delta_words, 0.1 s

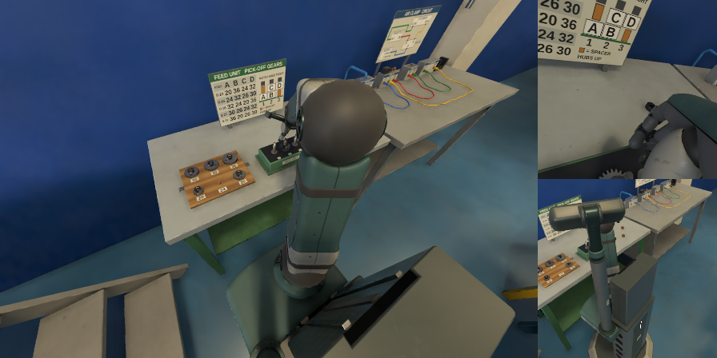R 59 493 635, -26 96 10, 35 0 94, 21, tips 16 22 106, 17 72 107, 6 43 73. Base. Camera 1462, 0 78 62, 100 0 0

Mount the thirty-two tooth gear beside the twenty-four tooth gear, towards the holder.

R left 50 up 12 tipnear 1 ccw 8 tipright 2 close 1t500501500i500499500m500501501
